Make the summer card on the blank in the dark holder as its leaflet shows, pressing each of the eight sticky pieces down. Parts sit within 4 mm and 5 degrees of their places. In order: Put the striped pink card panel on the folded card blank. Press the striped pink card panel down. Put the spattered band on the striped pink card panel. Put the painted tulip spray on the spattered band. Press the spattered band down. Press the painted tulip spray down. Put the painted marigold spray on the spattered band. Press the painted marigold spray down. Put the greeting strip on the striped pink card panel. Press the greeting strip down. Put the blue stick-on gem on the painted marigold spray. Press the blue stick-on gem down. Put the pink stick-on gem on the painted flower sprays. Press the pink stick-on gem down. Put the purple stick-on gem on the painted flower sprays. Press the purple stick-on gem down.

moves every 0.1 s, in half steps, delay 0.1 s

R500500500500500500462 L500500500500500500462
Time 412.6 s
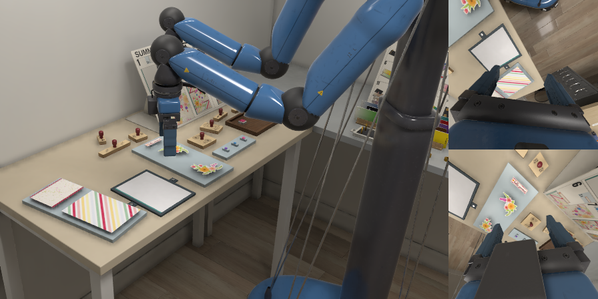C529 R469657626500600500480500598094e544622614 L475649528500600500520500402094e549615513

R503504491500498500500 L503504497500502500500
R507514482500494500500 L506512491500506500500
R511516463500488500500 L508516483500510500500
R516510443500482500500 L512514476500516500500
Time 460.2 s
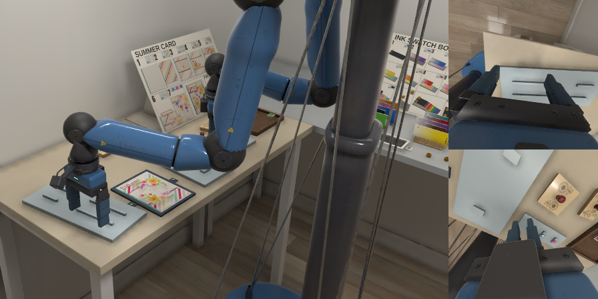C529 R507686617499600498483501599018e584634591 L429688505500600500420500560094e509636501

R566520550503470500500
R550536537501472499500
R529538522501480499500
R511530511503488500500
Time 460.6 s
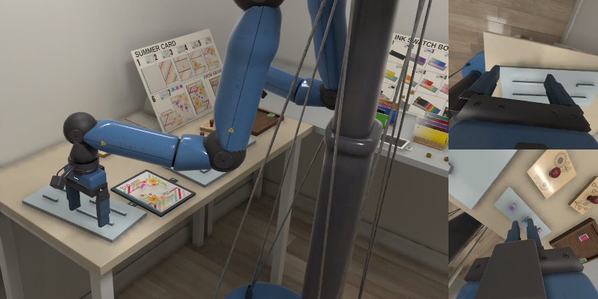C529 R520691627499600498462501593018e587632583 L429688505500600500420500560094e509636501

R503516506
hold
hold
hold
hold
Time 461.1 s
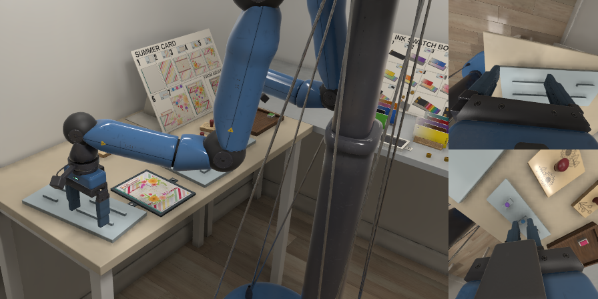C529 R521694628499600500459500591018e587632583 L429688505500600500420500560094e509636501

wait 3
R499508499500500497500
R499516499
R500518500
R500518500
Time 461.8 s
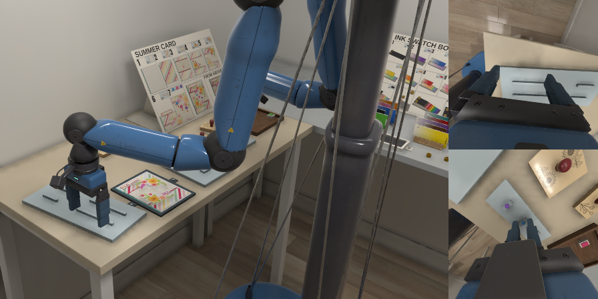C529 R521696628501600500459501591018e587632583 L429688505500600500420500560094e509636501

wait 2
R500502500500500500497
hold
R500502500500500500496
hold
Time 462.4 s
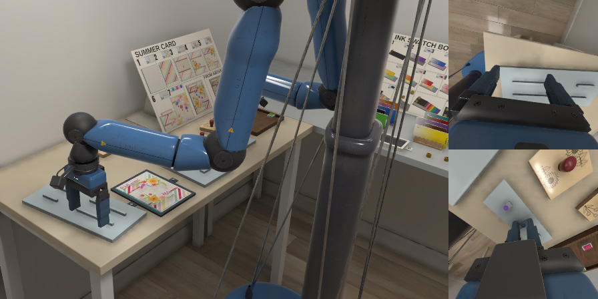C529 R521698628501600500459500591018e587632583 L429688505500600500420500560094e509636501

hold
R501502499500500500497
hold
R500502500500500500497
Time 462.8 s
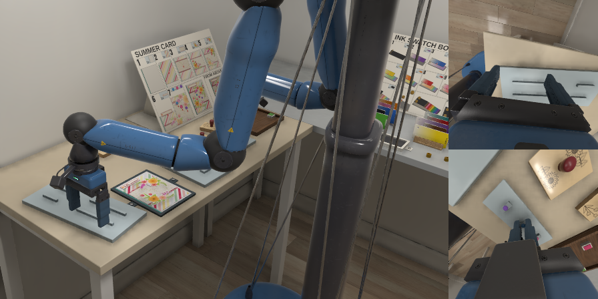C529 R521698628500600500459500591011e587632583 L429688505500600500420500560094e509636501

hold
hold
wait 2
R500490500499500499496
R500478500
